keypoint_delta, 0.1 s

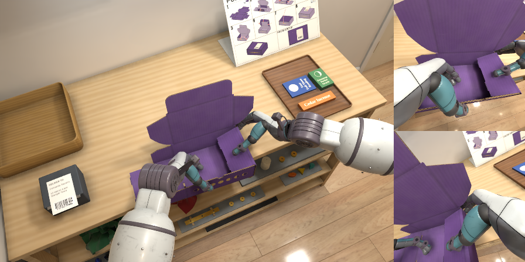R 85 948 574, -77 60 -20, -2 29 96, 101, tips 26 -2 154, 30 118 155, 6 119 155. L -30 967 447, 59 80 -4, 38 -32 -86, 70, tips 20 -11 153, 30 -103 154, 7 -101 153. Base. Camera 1808, -4 84 54, 100 5 0

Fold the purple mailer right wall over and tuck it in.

R499490493500528516538525530t494495499i500503500m501503500 L501508501499498500503498491t500497500i500500500m499498502 B500500500
